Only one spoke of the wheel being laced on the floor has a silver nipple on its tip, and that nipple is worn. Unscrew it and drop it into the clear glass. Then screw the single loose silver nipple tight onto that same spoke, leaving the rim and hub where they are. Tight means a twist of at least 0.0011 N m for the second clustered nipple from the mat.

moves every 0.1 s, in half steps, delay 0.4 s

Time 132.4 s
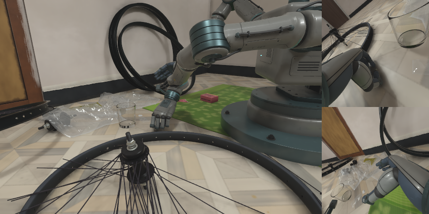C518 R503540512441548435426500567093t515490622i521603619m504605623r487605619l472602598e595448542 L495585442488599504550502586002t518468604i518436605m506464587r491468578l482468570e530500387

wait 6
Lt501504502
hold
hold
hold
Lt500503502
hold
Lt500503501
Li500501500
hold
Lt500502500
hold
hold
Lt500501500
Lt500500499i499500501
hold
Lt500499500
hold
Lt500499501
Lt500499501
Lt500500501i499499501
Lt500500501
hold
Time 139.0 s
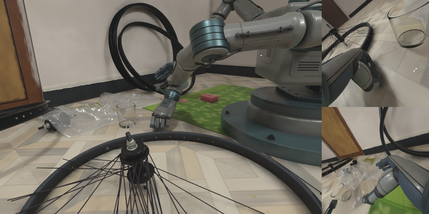C518 R503540512441548435426500567093t515490622i521603619m504605623r487605619l472602598e595448542 L495585442488599504550502586002t517468603i518436605m506464587r491468578l482468570e530500387

hold
Lt500502501
hold
Lt500497500i501504500
Lt500496500
Lt500496499i501504499
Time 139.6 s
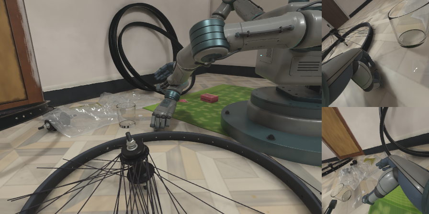C518 R503540512441548435426501567093t515490622i521603619m504605623r487605619l472602598e595448542 L495585442488599504550502587006t518471605i518435605m506464587r491468578l482468570e530500387

Lt500496499i500504499
hold
Lt500498500
Lt500498500
Lt500500499i500502499
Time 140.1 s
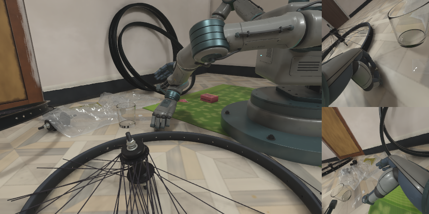C518 R503540512441548435426501567093t515490622i521603619m504605623r487605619l472602598e595448542 L496585443488599504550502587001t518467604i519439604m506464587r491468578l482468570e530500388

Lt500497498i501505498m500501497r500501497l501501498
Lt501493496i502508496m500502496r500501496l501501496
Lt500499501i500498501m500499501r500501500l500500501
Lm500499502r500500502
Lt499503503l500499502
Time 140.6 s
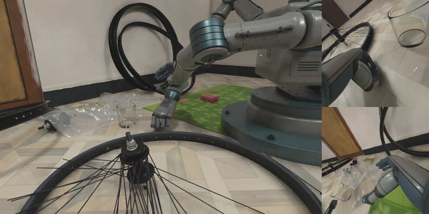C518 R503540512441548435426501567093t515490622i521603619m504605623r487605619l472602598e595448542 L496585442488599504550502587000t518464603i519442603m506464587r491468578l482468570e530500388

Li499498501l500499502
hold
hold
L500504500
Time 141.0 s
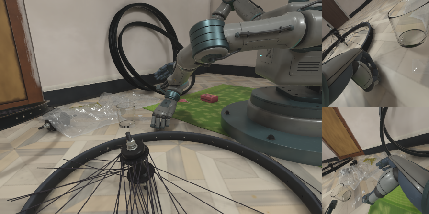C518 R503540512441548435426501567093t515490622i521603619m504605623r487605619l472602598e595448542 L496585442488599504550502587000t518462603i519442603m506464586r492469578l482468570e530500388

L500506500
L500506500
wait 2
Lt501496501i501505499
hold
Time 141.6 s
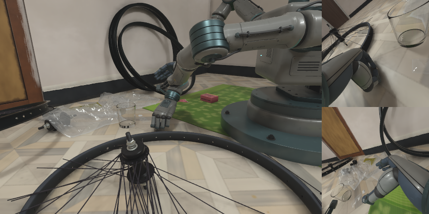C518 R503540512441548435426500567093t515490622i521603619m504605623r487605619l472602598e595448542 L495585443488599504550502587000t517462603i519441604m506464586r492469579l482468571e530500388

hold
Li500503499
Lt500501500r500500499l501500499
Lt500501499i500502498m500501497r500501496l501501497
Lt500500499m500502496l501501496
Lt500499500i500502499m500502496r500501496l501501496
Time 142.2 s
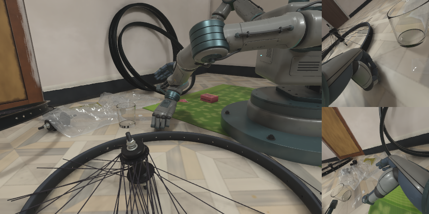C518 R503540512441548435426501567093t515490622i521603619m504605623r487605619l472602598e595448542 L495585443488599504550502586000t517459603i520446603m506464586r492469579l482468571e530500388

Li500501500m500501496r500501496l501500497
Lm500501496r500501496l501500498
hold
Lr500500497l501500499
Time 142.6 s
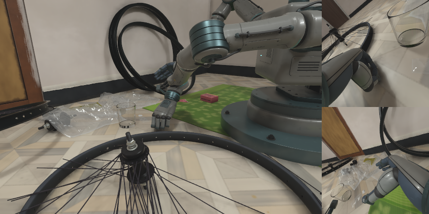C518 R503540512441548435426501567093t515490622i521603619m504605623r487605619l472602598e595448542 L495586443488599504550502587000t518460602i520447602m507465583r492470575l482468567e530500388

L500498498
L500494498
L500488500m500500499
L500486500t500498499i500502499
L500490500
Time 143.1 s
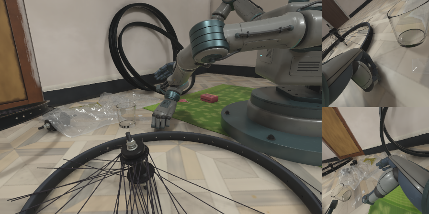C518 R503540512441548435426500567093t515490622i521603619m504605623r487605619l472602598e595448542 L495586443488599504550502587000t517460603i520447602m507466579r492470572l483469564e530500388

hold
hold
hold
hold
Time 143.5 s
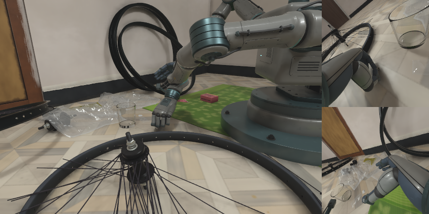C518 R503540512441548435426501567093t515490622i521603619m504605623r487605619l472602598e595448542 L495583442488599504550502587000t517460603i520448602m507466579r492470571l483469563e530499387

hold
Lt501500500i500499500m500500502r499500500l500500502
Lt500504502i499493502m500499505r499499503
Lt500507500i498489502m500498508r500500505
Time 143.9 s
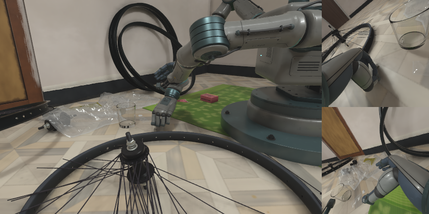C518 R503540512441548435426501567093t515490622i521603619m504605623r487605619l472602598e595448542 L495583442488599504550502587000t517460603i520448602m507466578r492470571l483469563e530498387

Lt500508501i498490502m499497506r500499504l500500502
Lm499499503r500499503l500499502
Lt500502500m500499501r500499502l500499505
hold
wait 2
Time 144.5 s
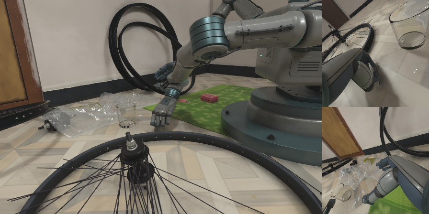C518 R503540512441548435426501567093t515490622i521603619m504605623r487605619l472602598e595448542 L495583442488599504550502587001t517467604i518437604m506464586r492470576l482469566e530498387

L494502497502510504500
L489504495503518508500
L489504493503518508500
L489502493503516508500
L494506497501512506500
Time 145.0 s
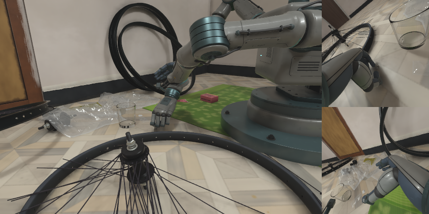C518 R503540512441548435426501567093t515490622i521603619m504605623r487605619l472602598e595448542 L496583442488599504550502587002t518468604i518436604m507464586r492469578l482468570e530498387

L498510500
L500510500500500500500
L500510500
hold
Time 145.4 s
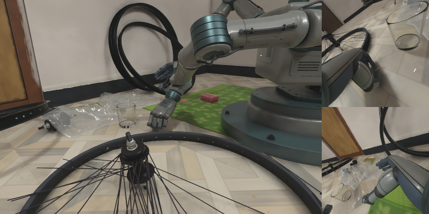C518 R503540512441548435426501567093t515490622i521603619m504605623r487605619l472602598e595448542 L493584441483598508561504579002t518468604i518436604m507464587r492469578l482468570e530498383

Lt500501501
Lt500501502
Lt500502502
hold
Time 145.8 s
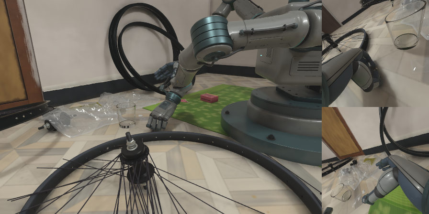C518 R503540512441548435426500567093t515490622i521603619m504605623r487605619l472602598e595448542 L493585441482598508562505578002t517467603i518436604m507464587r492469578l482468570e530499383

Lt500502503
L498504500
Lt501502503
L500508498t501502503
L500508498
hold
Lt502502503
hold
Lt501497502i500504499
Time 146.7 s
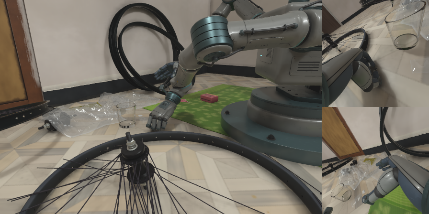C518 R503540512441548435426500567093t515490622i521603619m504605623r487605619l472602598e595448542 L492585441482598509562504578002t517468603i518436604m507464587r492469578l482468570e530499382

Lt501496501i501504500
Li501504500
Li501504499
Lt500498501i500505499
Lt500498501i500505499
Lt500503501i500504499
Lt500500501i500501499
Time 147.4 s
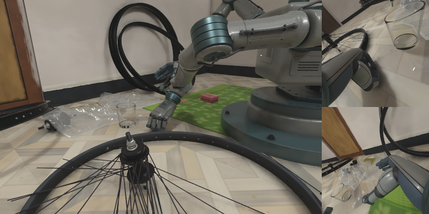C518 R503540512441548435426500567093t515490622i521603619m504605623r487605619l472602598e595448542 L492585442482598509563504578000t517465603i519440604m507464586r492469578l482468570e530499383

Lt500498500i500502499m500501497r500501497l500500498
Lm500502496r500501496l501500497
Lt500498500m500502496r500501496l501501497
Lt500498500i500502499m500502496r500501496l501501497
